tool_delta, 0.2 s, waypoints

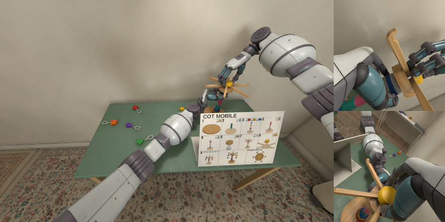R 386 347 635, -1 100 0, -98 -1 -22, 46, tips 21 25 153, 33 92 155, 9 91 154. L 376 429 633, 99 -14 5, 5 0 -100, 30, tips 22 -24 153, 22 -92 155, 9 -56 78. Base. Head -2 43. Camera 644, 0 69 73, 100 0 0

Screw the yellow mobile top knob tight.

R501500499501501517485t501510499i500494499m500497500 L501501500500500500485t500492499i501511499m500500500 B500500500
